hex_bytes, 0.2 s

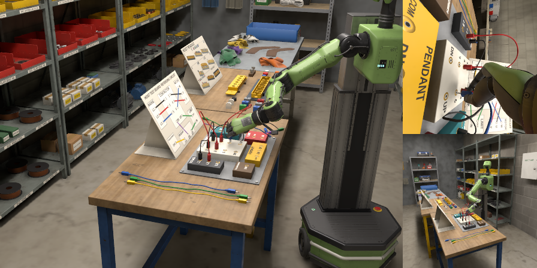R 141 799 1847, -39 66 65, -87 -3 -49, 1, tips 15 37 124, 16 60 126, 7 45 62, -10 43 56. Base. Camera 1676, 0 40 92, 100 -1 0

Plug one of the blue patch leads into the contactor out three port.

801808821800800800FFF800800800800800800800800800800800800800800800
